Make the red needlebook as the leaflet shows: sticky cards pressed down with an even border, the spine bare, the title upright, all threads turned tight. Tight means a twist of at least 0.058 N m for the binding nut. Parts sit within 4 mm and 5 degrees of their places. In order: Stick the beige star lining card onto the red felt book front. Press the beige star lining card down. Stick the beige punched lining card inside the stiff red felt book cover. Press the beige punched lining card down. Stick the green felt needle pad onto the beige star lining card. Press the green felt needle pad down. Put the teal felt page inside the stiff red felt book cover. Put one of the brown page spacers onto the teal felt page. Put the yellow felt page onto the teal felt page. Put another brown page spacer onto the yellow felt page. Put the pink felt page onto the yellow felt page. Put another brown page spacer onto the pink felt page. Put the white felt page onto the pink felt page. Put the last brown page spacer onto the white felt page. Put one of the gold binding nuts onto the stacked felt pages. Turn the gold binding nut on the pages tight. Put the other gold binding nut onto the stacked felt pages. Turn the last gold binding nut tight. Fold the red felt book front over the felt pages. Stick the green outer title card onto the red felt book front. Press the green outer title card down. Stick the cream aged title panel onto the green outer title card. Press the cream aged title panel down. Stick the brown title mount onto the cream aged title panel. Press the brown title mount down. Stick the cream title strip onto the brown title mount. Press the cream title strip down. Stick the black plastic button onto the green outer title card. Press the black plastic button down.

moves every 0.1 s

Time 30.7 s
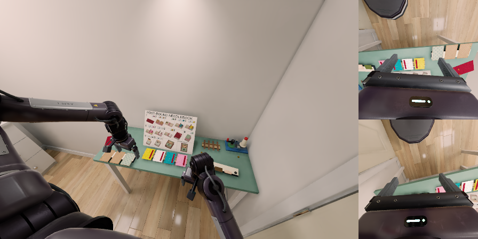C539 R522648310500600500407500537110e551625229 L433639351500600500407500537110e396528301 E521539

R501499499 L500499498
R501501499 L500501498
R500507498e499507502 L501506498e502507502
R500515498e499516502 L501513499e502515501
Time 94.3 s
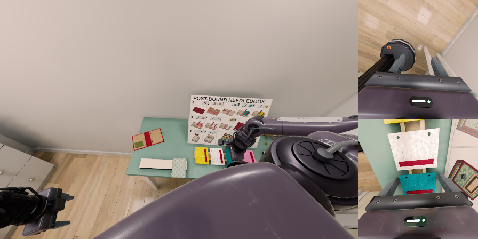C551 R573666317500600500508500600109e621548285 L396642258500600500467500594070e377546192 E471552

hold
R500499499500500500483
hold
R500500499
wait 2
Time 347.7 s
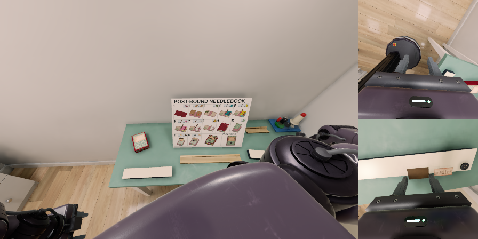C551 R646663308500600500599500489057e623542258 L416641246500600500471500596050e378549188 E471552

R499499499500500500490
hold
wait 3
R500499499500500500493
hold
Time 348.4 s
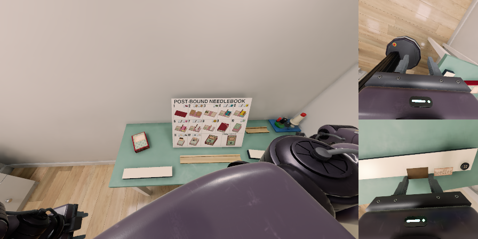C551 R646663308500600500599500489053e623542258 L416641246500600500471500596050e378549188 E471552

hold
R499486499e499497493
R496474498e497489485
R479475496500498500500e496487483
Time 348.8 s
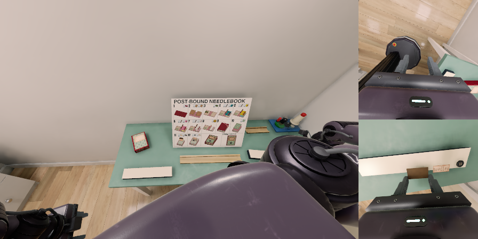C551 R645657307500600500599500489053e622539254 L416641246500600500471500596050e378549188 E471552

R459481495500497500500e495488482
R447490495500497500500e496493484
R442497494500496500500e497497489
R440500494500496500500e499500494
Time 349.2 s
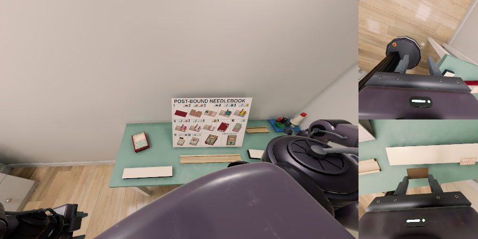C551 R621652306501600500600499495053e621536248 L416641246500600500471500596050e378549188 E471552

R440500493500496500500e500502499
R440500494500496501500e502503505
R440500493500496501500e503506511
R440500494500496500500e505509519
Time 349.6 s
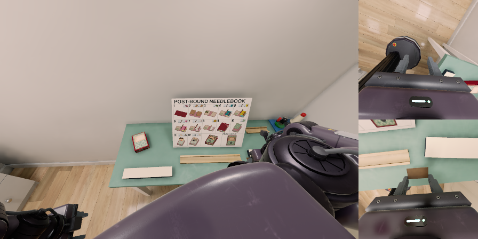C551 R593652303500600500600500501053e621537250 L416641246500600500471500596050e378548188 E471552

R440500494500496500500e506511527
R440500494500496501500e505513540
R442500493500496501500e503516551 Le500499500
R450500494500496500500e499517554
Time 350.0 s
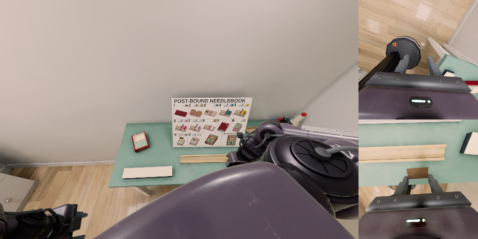C551 R570652301500600500600500507053e624543267 L416640246500600500471501596050e379548188 E471552

R458499496500497500500
R460500497499498501500e488518556
R458500499500497501500e479518563
R458499501500497500500e466509575
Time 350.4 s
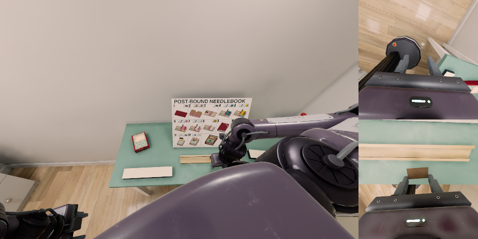C551 R549652301500600501599500512053e618551294 L416641246500600500471500596050e378548188 E471552

R457499503500497500500e451501578
R453500507500497500500e441501572
R451500510500497500500e436501560
R448500513499496501500e435498546
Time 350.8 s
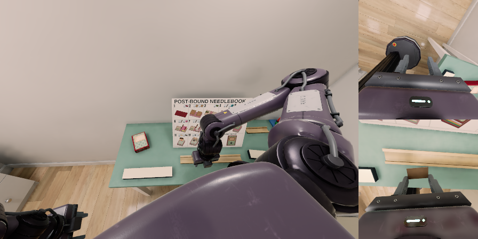C551 R528652305501600500599499517053e594551325 L416641246500600500471500596050e379548187 E471552

R445499518500496501500e437497536
R445498521500496500500
R445499523500496500500
R446500524500496501500
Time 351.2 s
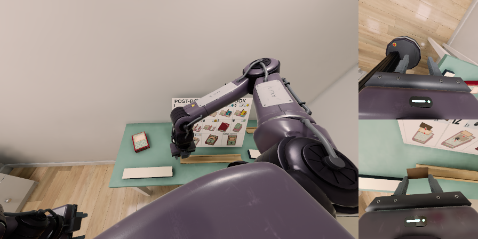C551 R507652314501600500598499522053e568550338 L416640246500600500471500596050e379548187 E471552

R446499524500495501500
R446499524500495501500
R446499524501496501500
R446499524501496500500e451499497
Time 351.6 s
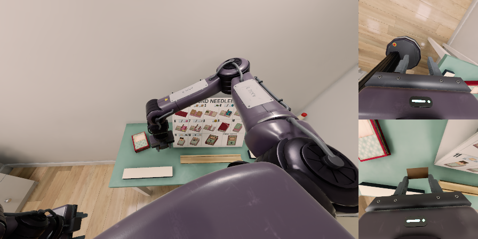C551 R479652326500600500596500530053e547551340 L416641246500600500471500596050e379548187 E471552

R447499524500496500500e449498493
R447500525500496501500 Le499500502
R447501525501496501500
R451500523501497501500
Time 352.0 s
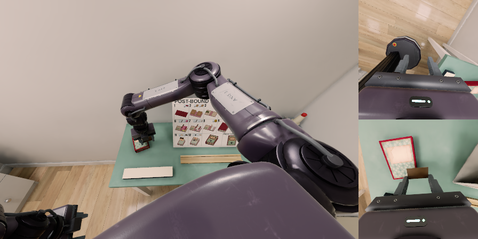C551 R455652337501600500593499536053e525552336 L416641246500600500471500596050e380548187 E471552

R456498521501497501500
R470503515
R485506508501499501500
R496505504
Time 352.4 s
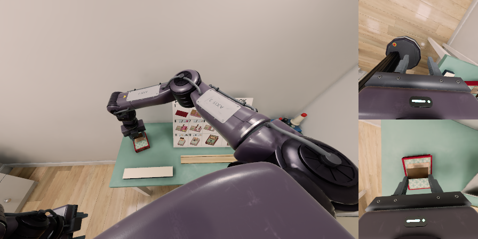C551 R444654343500600500592500538053e511555329 L417641246500600500471500596050e380548187 E471552

R501502502500500500500
hold
hold
R501499499
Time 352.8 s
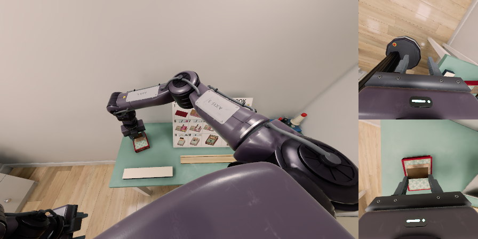C551 R443654344500600500592500538053e509555328 L417641246500600500471500596050e380548187 E471552

hold
hold
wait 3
R504499500
hold
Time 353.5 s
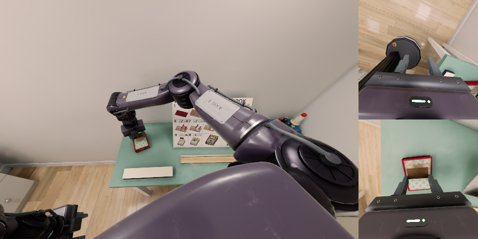C551 R443654344500600500592499538053e510555328 L417641246500600500471500596050e380548187 E471552

hold
hold
hold
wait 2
R502504498500499500500
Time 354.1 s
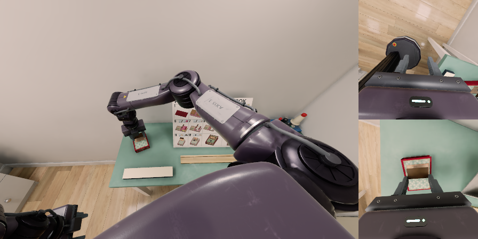C551 R443654344500600500592499538053e510555328 L417641246500600500471500596050e380548187 E471552

R503509498500498501500
R502508498
R502505499
R502504499
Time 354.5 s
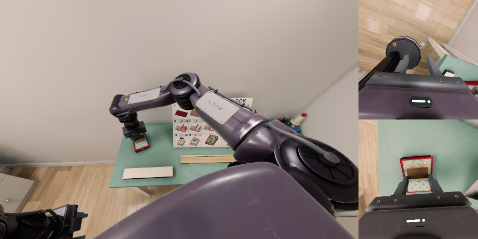C551 R444658343500600500592500540053e510557328 L417641246500600500471500596050e380548187 E471552

R502504499500500500510
R501502499500500500507
hold
hold
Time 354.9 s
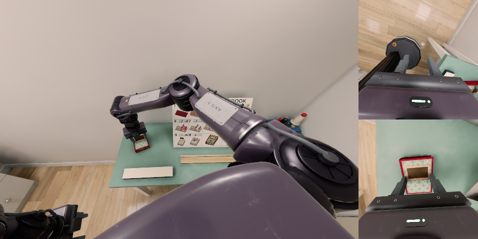C551 R444659343500600500592500540062e510558328 L417641246500600500471500596050e380548187 E471552

hold
hold
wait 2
R500498504
R498497508
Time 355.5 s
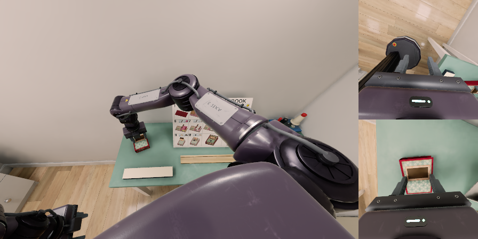C551 R444659343500600500592500540060e509558327 L417641246500600500471500596050e380548187 E471552

R497497508
R498499506
R500500503
hold
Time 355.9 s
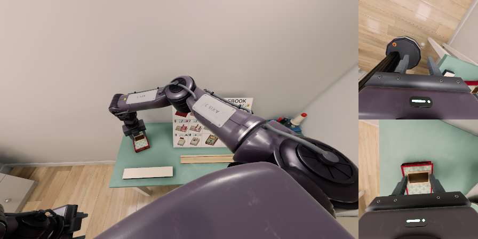C551 R442658347500600500592500540060e507558326 L417641246500600500471500596050e380548187 E471552

hold
R502499499500500500460
hold
hold
hold
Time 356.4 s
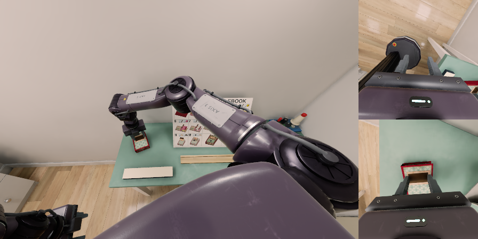C551 R442658347500600500592500540049e507558326 L417641246500600500471500596050e380548187 E471552

hold
hold
hold
R502501500
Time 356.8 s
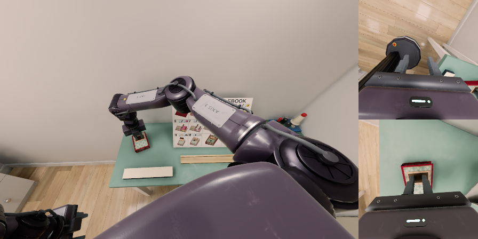C551 R442658347500600500592500540020e507558326 L417641246500600500471500596050e380548187 E471552

R502503500
R502503499
R502503499
hold
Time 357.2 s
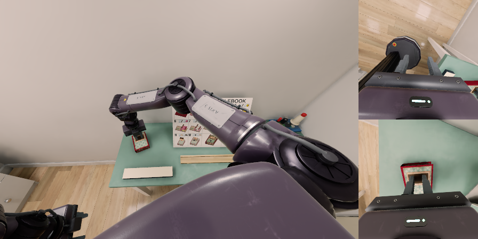C551 R442659347500600500592500540020e506559326 L416641246500600500471500596050e379548187 E471552

hold
hold
R502501499
R502497499
R504486498
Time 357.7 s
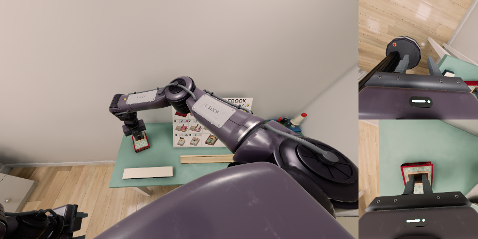C551 R442658347500600500592500540020e507558325 L416641246500600500471500596050e380548187 E471552

R509477496500501500532e510482509
R526482489500502500500
R543492481500502500500
R553497478500503500500
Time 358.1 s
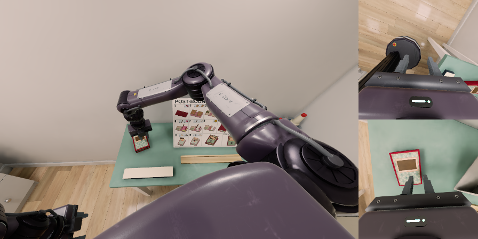C551 R455652341500600501593500537033e520552334 L417641246500600500471500596050e380548187 E471552

R556499476500504500500
R556500475499504500500
R556500474499504500500
R556500474500503499500
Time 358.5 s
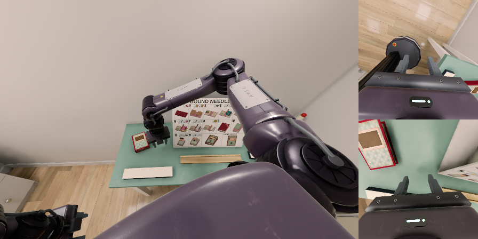C551 R480652330499600501595500531052e543551340 L416641246500600500471500596050e379548187 E471552

R557500474500503499500e544497501
R556500475499504500500
R556500476499504500500
R556500476500504500500
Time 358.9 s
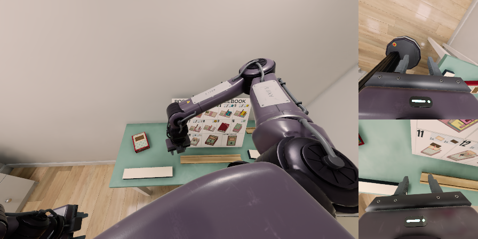C551 R504653319500600500597500525052e565551338 L416641246500600500471500596050e379548187 E471552

R556500475500504500500
R556500475500504499500
R556500476500503499500
R557500477499503500500
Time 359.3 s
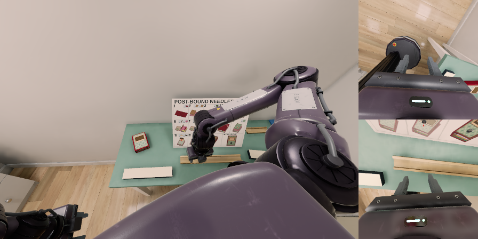C551 R529653308500600500598500520052e590552328 L416641246500600500471500596050e379548187 E471552

R558500479499504500500
R556500484500504500500
R553500488500504500500
R554501492500504499500e538484420
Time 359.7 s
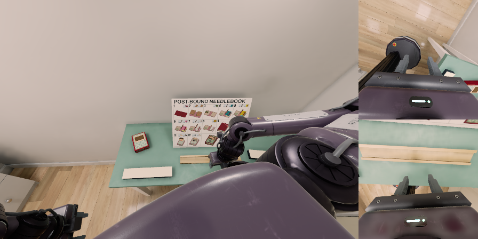C551 R552653301499600500599501514052e617551297 L416641246500600500471500596050e378549188 E471552

R559501496500504499500e525474420 Le500502502
R562500500500504499500e513472424
R562500502501503499500e503477435
R560500504501503500500e497482450
